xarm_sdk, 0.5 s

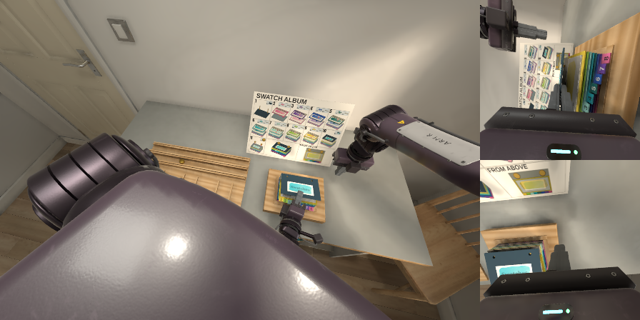R 595 -59 153, 1 0 -100, 45 -89 0, 0. L 434 13 119, 95 20 -23, -22 -11 -97, 2. Base. Head 39 58. Camera 110 43 753, 41 33 -85, 62 -78 0
right.set_servo_cartesian([594.9, -59.2, 153.2, 179.8, -0.3, 26.7])
right.set_gripper_position(0)
left.set_servo_cartesian([434.4, 13.0, 118.8, -103.6, -3.7, -77.4])
left.set_gripper_position(14)
base.move(0.0, 0.0, 0.0)
head.move(38.6, 58.1)

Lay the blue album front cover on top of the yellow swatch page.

right.set_servo_cartesian([594.8, -59.2, 153.3, 179.8, -0.4, 26.7])
left.set_servo_cartesian([434.7, 12.3, 112.7, -103.5, -3.6, -77.4])
left.set_gripper_position(0)
base.move(-0.1, 0.0, 0.0)
